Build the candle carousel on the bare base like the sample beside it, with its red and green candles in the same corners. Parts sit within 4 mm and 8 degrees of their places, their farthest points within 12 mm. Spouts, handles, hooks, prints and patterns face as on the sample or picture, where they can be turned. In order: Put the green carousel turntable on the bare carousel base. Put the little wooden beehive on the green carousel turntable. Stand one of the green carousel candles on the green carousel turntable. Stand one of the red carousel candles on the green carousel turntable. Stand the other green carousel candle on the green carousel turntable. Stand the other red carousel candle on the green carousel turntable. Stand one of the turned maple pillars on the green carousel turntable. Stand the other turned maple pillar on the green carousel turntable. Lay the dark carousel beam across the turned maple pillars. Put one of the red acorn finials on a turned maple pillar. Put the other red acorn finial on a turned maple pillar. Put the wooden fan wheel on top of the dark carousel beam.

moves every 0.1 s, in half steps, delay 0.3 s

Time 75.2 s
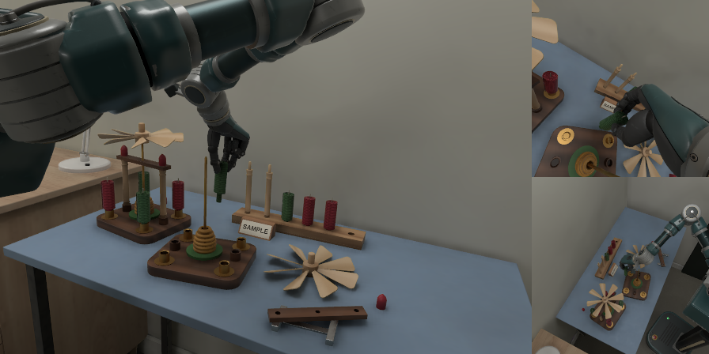C516 R473561471493600502549501587015t515532623i523562624m506562624r490543555l478542550e514479389

R473548498
R490530497
R496512498
R497500500
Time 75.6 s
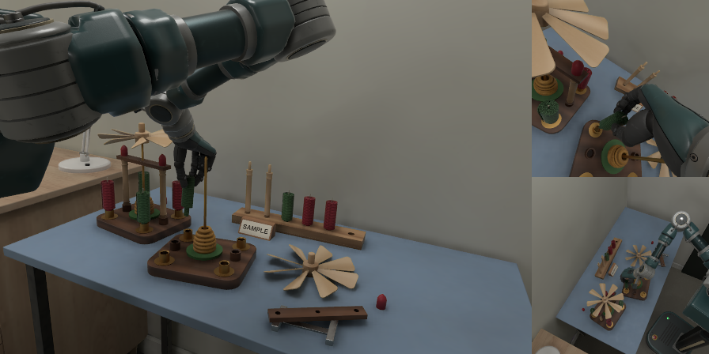C516 R456571470492600502547502588015t515532623i523562624m506562624r490543555l478542550e508485400

hold
hold
hold
hold
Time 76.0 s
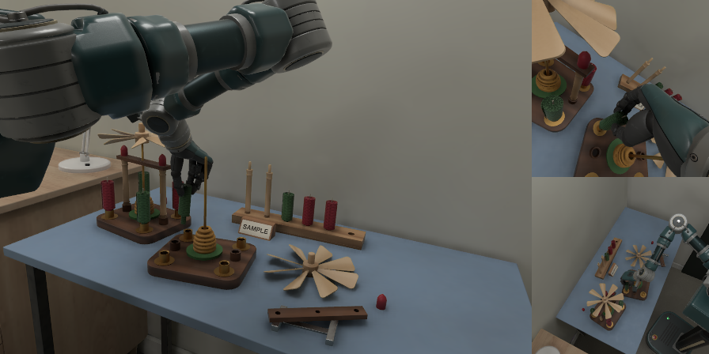C516 R455575469492600502547502588015t515532623i523562624m506562624r490543555l478542550e508488402

R498500501
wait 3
R500502500
R503506500
R506508501
R506508501
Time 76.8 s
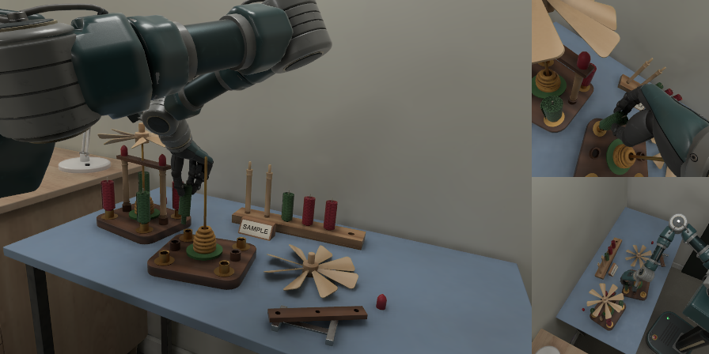C516 R455575470492600502547502588015t515532623i523562624m506562624r490543555l478542550e508488402

R504508499
R502510499e500504503
R500510500e498504504
R497510500e498506504
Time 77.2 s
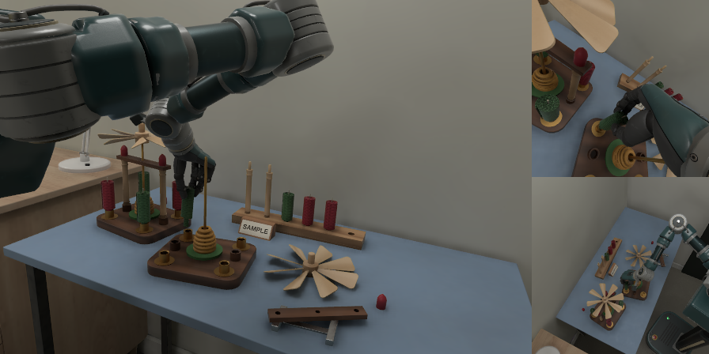C516 R457577470492600502547502588015t515532623i523562624m506562624r490543555l478542550e508490402

R497512500e498510504
R497510500
R497512500
R497512500
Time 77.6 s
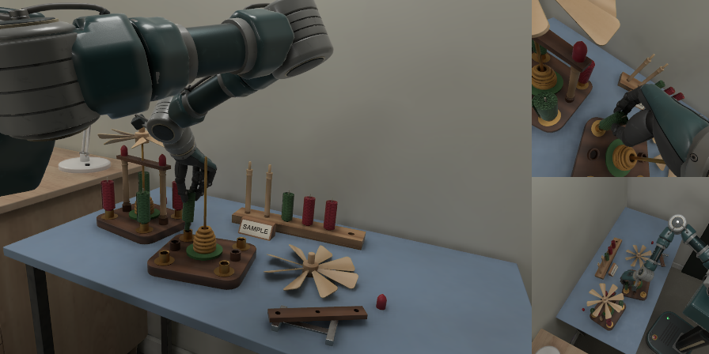C516 R457579470492600502547502588015t515532623i523562624m506562624r490543555l478542550e508490402

R499512498
R499510498
R497512500
R497512500
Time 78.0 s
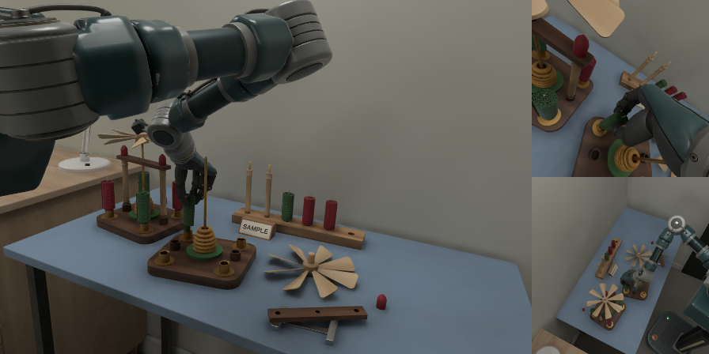C516 R457581470492600502547502588015t515532623i523562624m506562624r490543555l478542550e508492403

R497512500
R497512500
R497512500
R499514498
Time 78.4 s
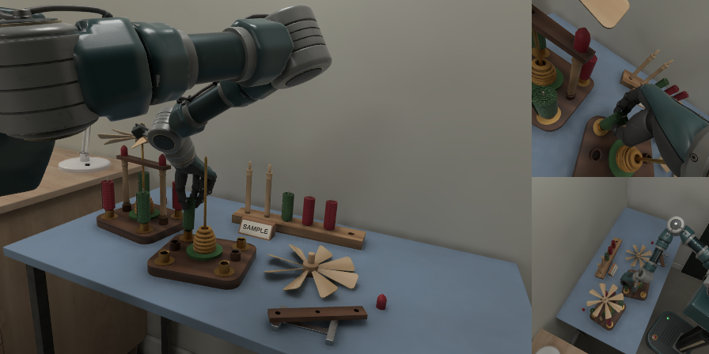C516 R457584470492600502547502588015t515532623i523562624m506562624r490543555l478542550e508494403

R499518498
R498522497
R497500500500500500500
Rt503524491i499489496m499490496
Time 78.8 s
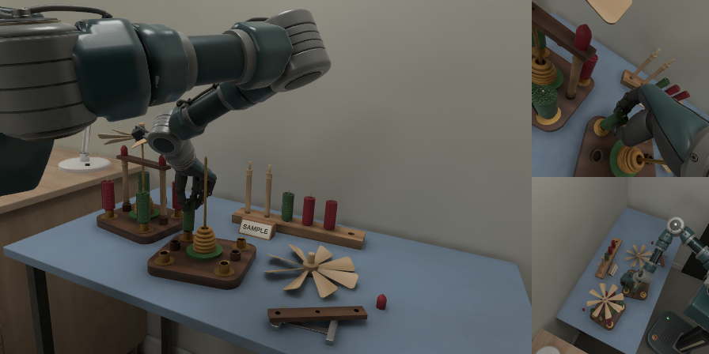C516 R457585470492600503547501588015t515532622i523562624m506562623r490543555l478542550e508496403

R499502498
R498502497499500498500
hold
hold
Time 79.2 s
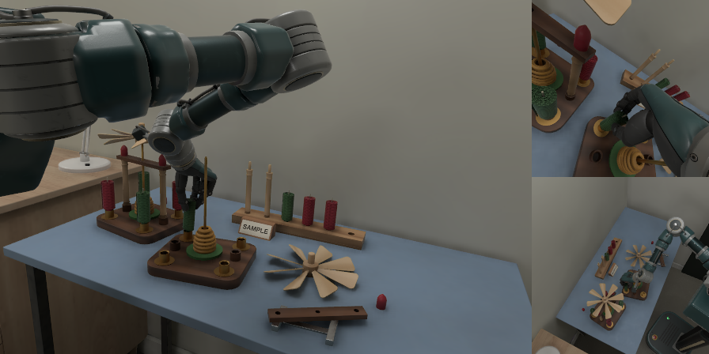C516 R457585470492600503547501588015t515533622i523563624m506562624r490543555l478542550e509496403

R497500500
hold
hold
R497500500
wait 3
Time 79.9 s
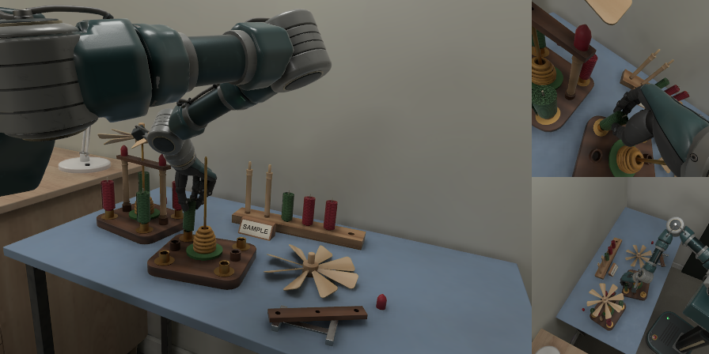C516 R457584470492600503547501588015t515533623i524563624m506562624r490543555l478542550e508495403

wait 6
Rt501512496i499494498m500494498
Rt500500499i500499500m500499500
Rt500499500i500501500m500501500
R497500500t500499500i500502500m500502500
Rt500499500i500502500m500502500
Ri500502500m500502500
Rt500491500i500510500m500509500r500498504l500499503
Rt500488501m500511500
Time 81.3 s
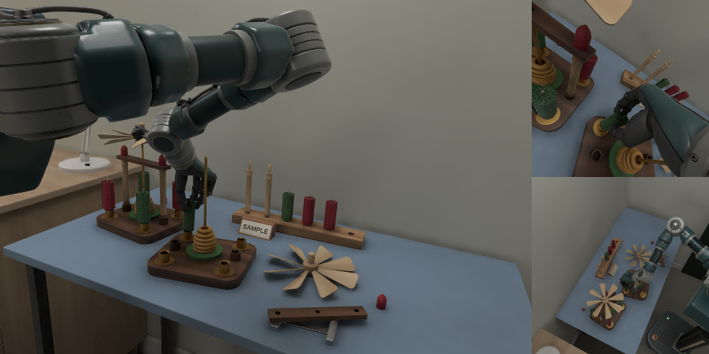C516 R457584470492600503547501588022t515529623i524566625m506565624r490543555l478542550e508495403

Rm500508501r500498507l501498506
Rt500496501i500502501r500500504l501499503
R497490500t500500501r500500504l501498503
R498472497l501499503
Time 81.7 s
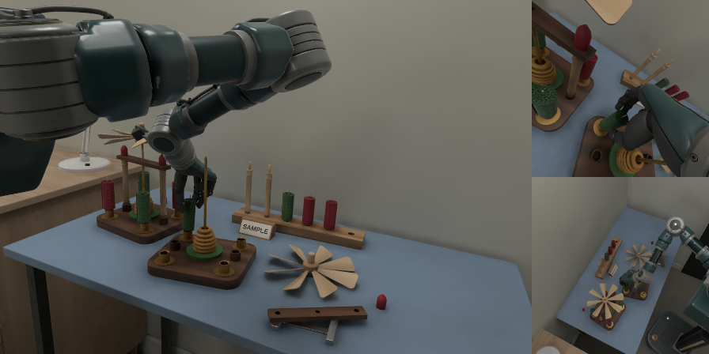C516 R457584470492600503547501588040t515520623i524574625m506574624r490541559l478541553e508495403

R502452499r500500502
R507436502r500500502e504456482
R527434512l500500501e508452474
R558440526498496497500r500499501e515458463
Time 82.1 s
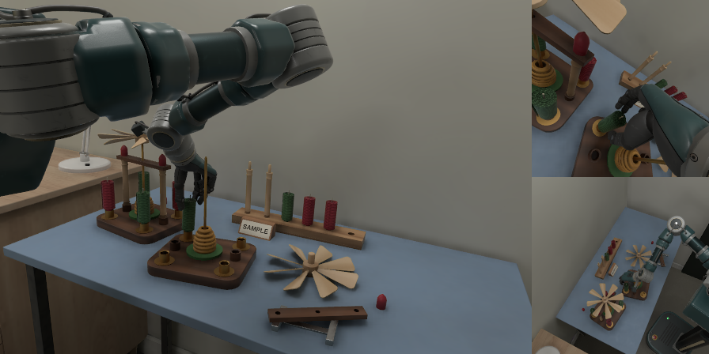C516 R458581470492600503547501588043t515518625i524575626m506576625r490541564l479539558e509494402

R584450536496492495500e518470461
R597458541497488492500e516478465
R600466541494484489500e512484473
R600474541495482486500e506492485
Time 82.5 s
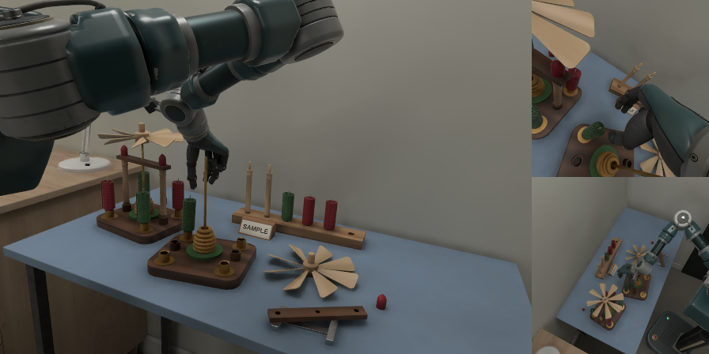C516 R466568474494600502546501589043t515518625i524575626m506576625r490541566l479539559e511485397

R601484543496482485500e505500491
R601490543496480485500e506512498
R603500542496480485500e505524506
R602510540497480487500e504534512
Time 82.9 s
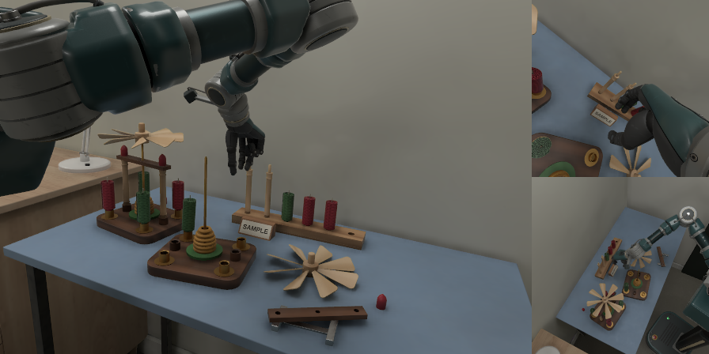C516 R488562483501600498536502593043t515518625i524575626m506576625r490540566l479539559e513481391

R601524538497482487500e502544519
R598532538499484486500
R591542536500488490500
R582554530499492493500
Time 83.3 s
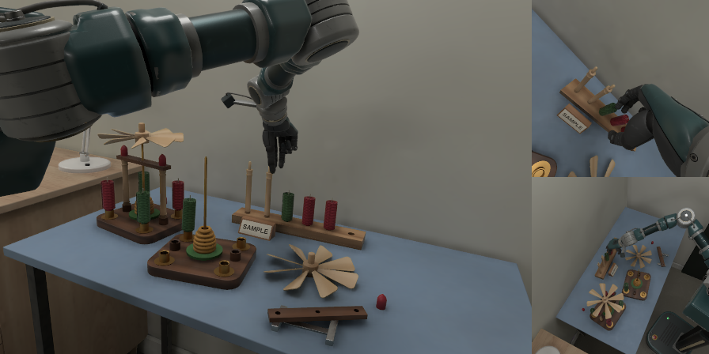C516 R511563492511599496522501597043t515518625i524575626m506576625r490540566l479539559e514485392

R562556521
R533548513
R512530506
hold
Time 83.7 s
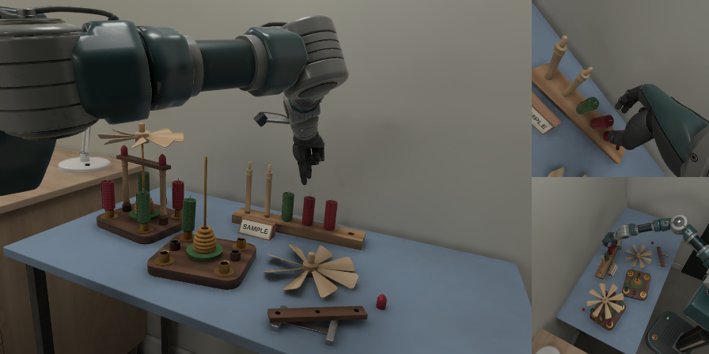C516 R531574500517598496515501599043t515518625i524575626m506576625r490540566l479539559e513501398

R497502500
hold
hold
R494510499
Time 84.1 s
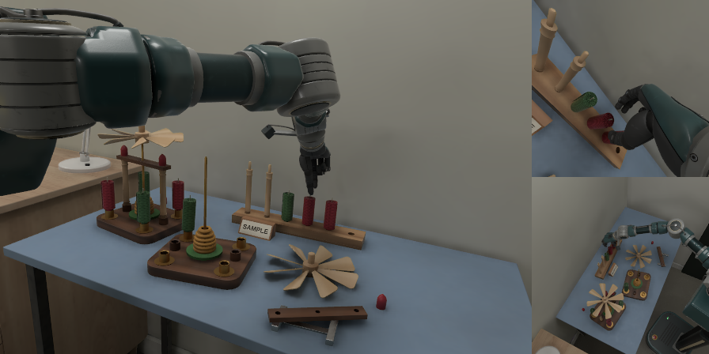C516 R533578501517598497515501599043t515518625i524575626m506576625r490540566l479539559e512505399

R493524501
R493536501503498500500e495524509
R494538499e495524509
R496534498
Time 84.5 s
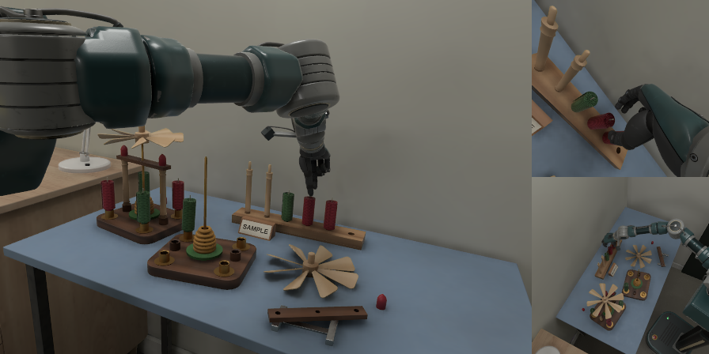C516 R533580501517598497515501599043t515518625i524575626m506576625r490540566l479539559e512506400

R496526498
R496514498
hold
hold
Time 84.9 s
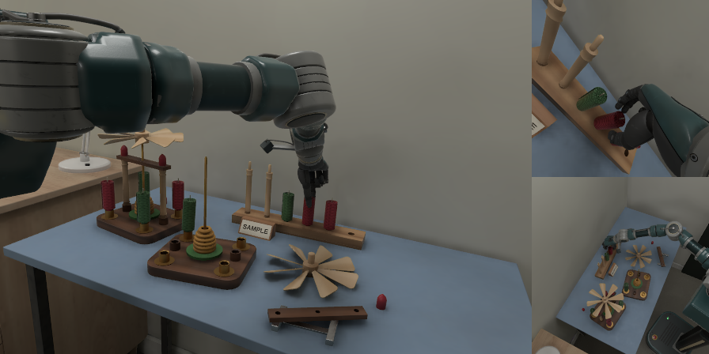C516 R533587501517599498514499599043t515518625i524575626m506576625r490540566l479539559e511510401

hold
hold
hold
R496496498
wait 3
Rt500503500i500496500m500497500
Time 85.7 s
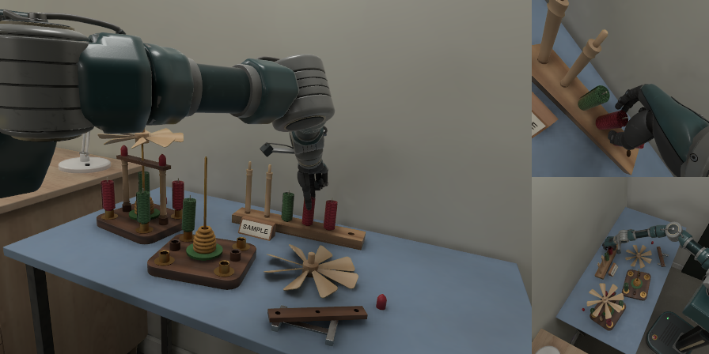C516 R533588501517599498514499599043t515518625i524575626m506576625r490540566l479539559e511510401

Rt500506500i500494500m500495500
Ri500494500m500495500
Rt500505500i500494500m500495500
Rt500505500i500494500m500495500
Rt500505500i500494500m500495500
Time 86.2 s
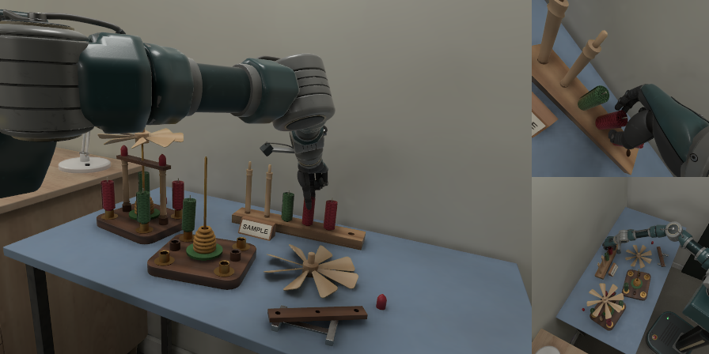C516 R533588501517599498514499599035t515522625i524571626m506572625r490540566l479539559e511510401

Rt500500499i500499500m500498500
Rt501513497i499493498m500495498r500500499l500501499
Rt502525492i498488496m500491496r500500497l500500498
Rt503533488i498484494m499486494l501500497
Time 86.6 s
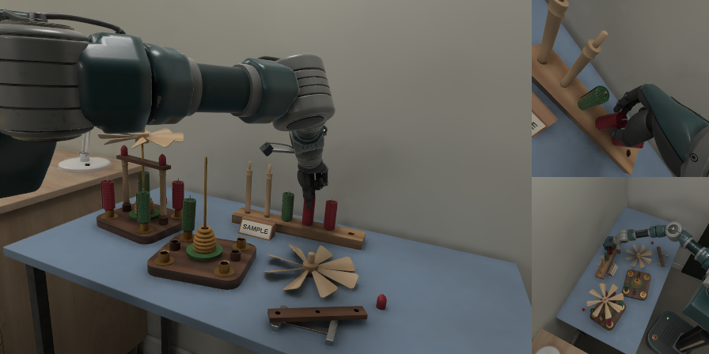C516 R533588501517599498514499599028t515524625i524566626m506567626r490540566l479539559e511510401

Ri498484494r500500497l501501497
Ri498483494m499486494r500500497l501501497
Rr500500497
Rt503526490r500500497l500500498
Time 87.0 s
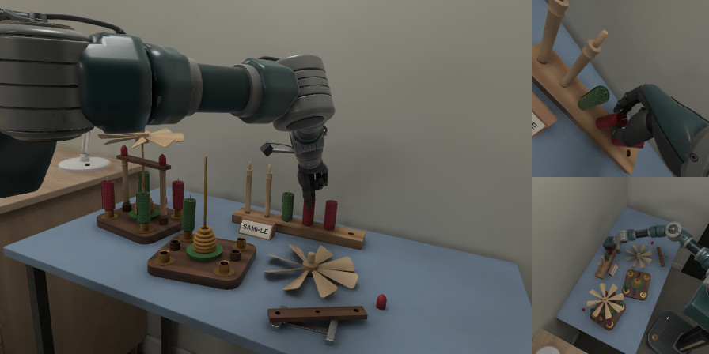C516 R533588501517599498514499599021t515529624i524564625m506566625r490540563l479539557e511510401

hold
R496496498r500501497l500500498
R494480499
R493462498
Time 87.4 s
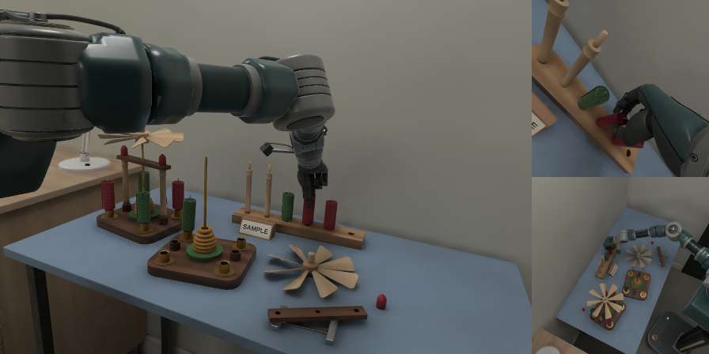C516 R533588501517599498514499599016t515532623i524562625m506563624r490540559l479540554e511510401

R488444491r499501499l500501499
R477436480
R457434460e520432464
R438440442m500489496r500501499l500501499e522424453
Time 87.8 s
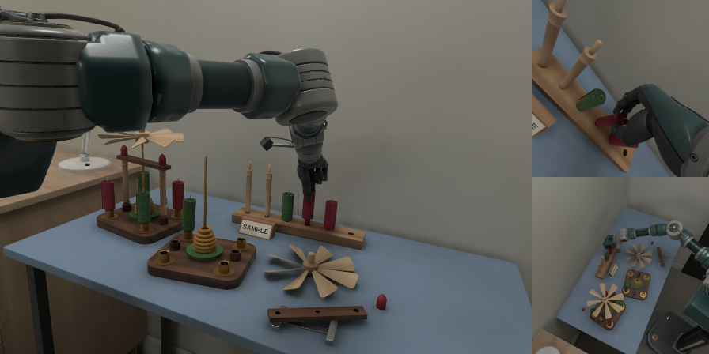C516 R532583501517598498514499599015t515532623i524562625m506563624r490541557l479540552e512508400

R426448431e519430450
R419460428e515442448
R417470428
R414482428
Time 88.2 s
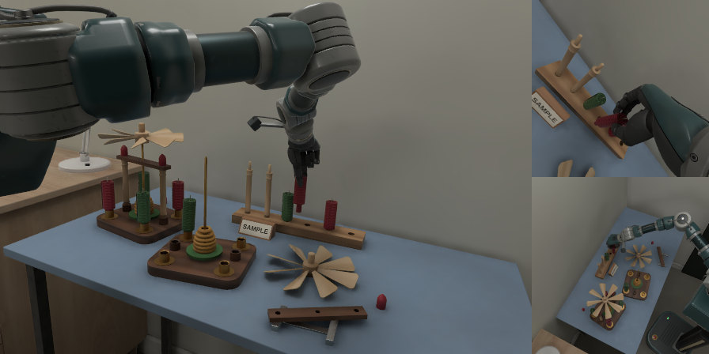C516 R521569490517598499514499599015t515532623i524562625m506563624r490542556l478542551e517490389

R412498426
R412512429e507492477
R418528437e504504492
R431538447
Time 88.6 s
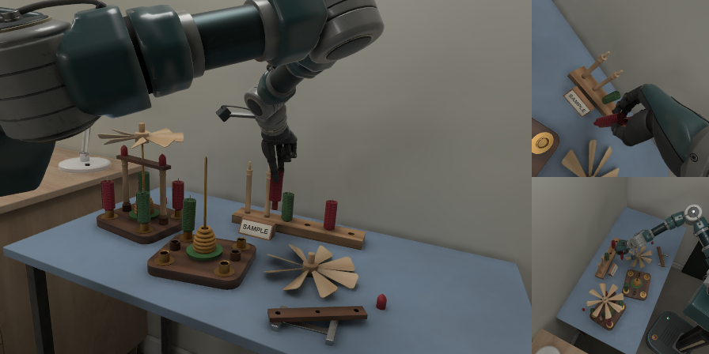C516 R506565476517598499514499599015t515532623i524562625m506563624r490542556l478542551e519484381

R455542464
R475536481500502500500
R488522494
hold
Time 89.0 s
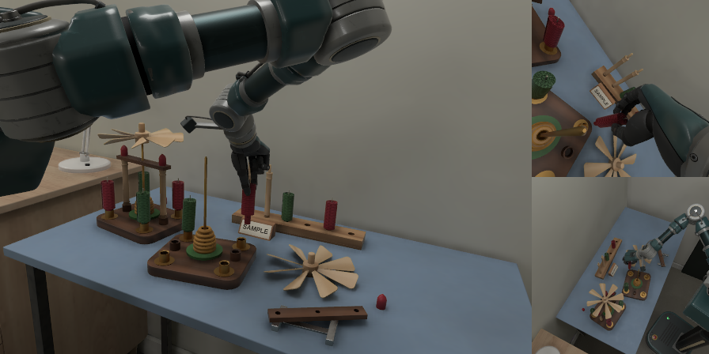C516 R491572463517599498514500599015t515532623i524562625m506563624r490542556l478542551e521486378

hold
hold
hold
hold
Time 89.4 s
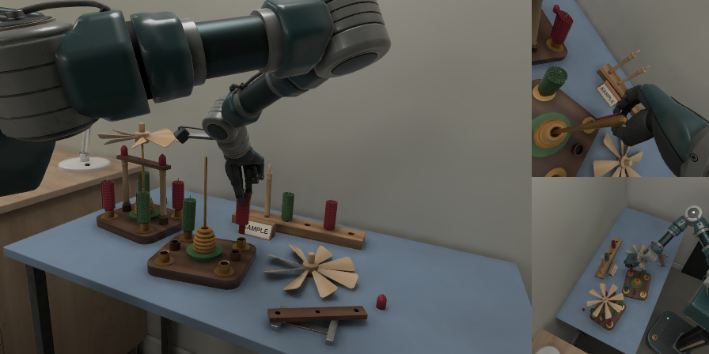C516 R489575462517599498515499599015t515532623i524562625m506563624r490542556l478542551e522488379

hold
R497500500
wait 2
R497502500
R497506500
R497510500
R496512501
R496512501
R497510500
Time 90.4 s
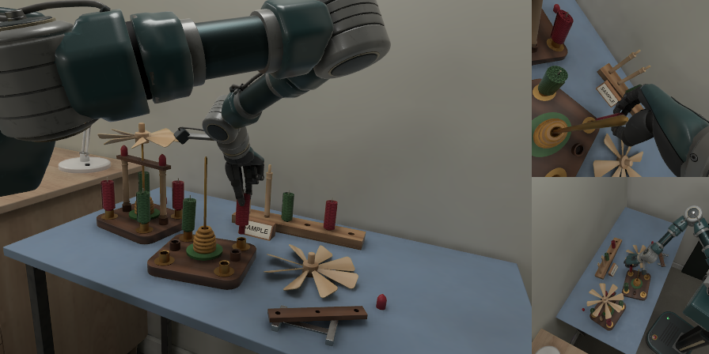C516 R489576462517599498515499599015t515532623i524562625m506563624r490542556l478542551e522489379

R497510500
R497510500
R497510500
R497510500
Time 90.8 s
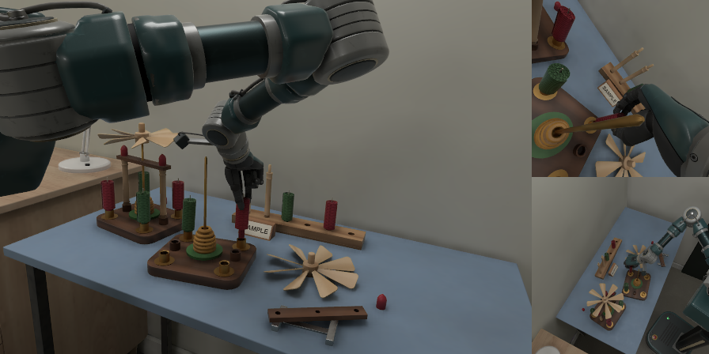C516 R489578462517599498515499599015t515532623i524562625m506563624r490542556l478542551e522491380

R497512500
R497512500e498502507
R497512500e496500508
R497512500e500506503
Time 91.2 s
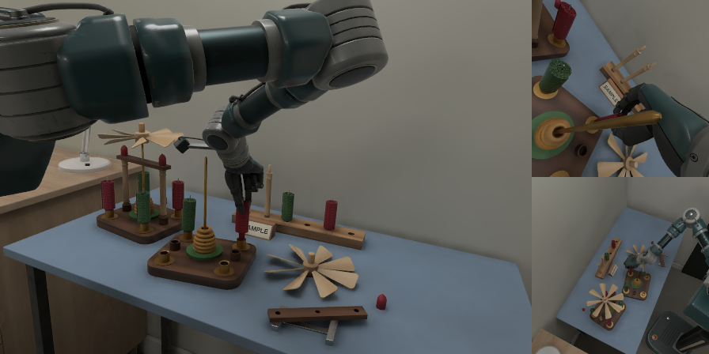C516 R489581462517599498515499599015t515532623i524562625m506563624r490542556l478542551e522493380

R497512500e501512502
R499510498e501512502
R499510498
R499514498499500498500
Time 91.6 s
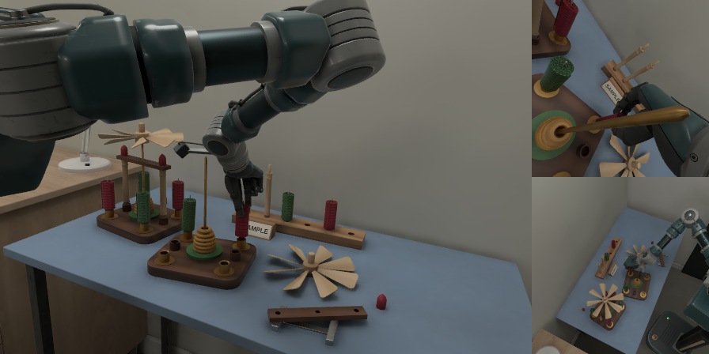C516 R489583462517599498515499599015t515532623i524562625m506563624r490542556l478542551e521493381

R499518498
R499522498t503523491m499489495r500501500
R498500501500500500500
R499500498t504525490i498487496m500490496
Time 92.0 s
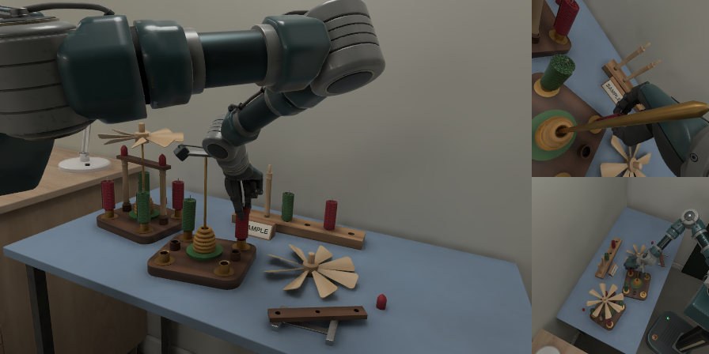C516 R489584462517598499514499599015t515532623i524561625m506563624r490542556l478542551e522494382

R499502498
hold
hold
hold
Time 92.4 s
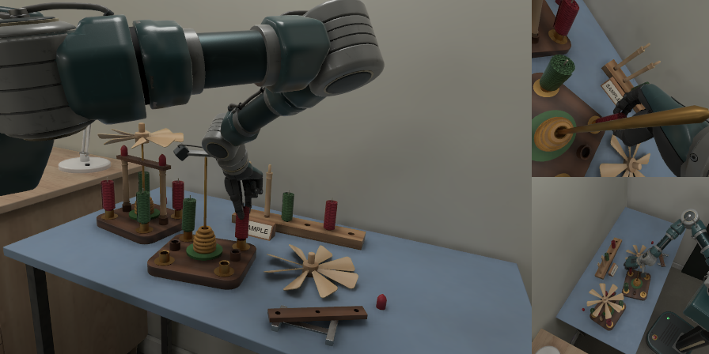C516 R489584463517598499514499599015t514533623i524561625m506563624r490543556l478542551e522495382

R497500500
hold
hold
hold
R497498500
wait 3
Rt503523491i498487495
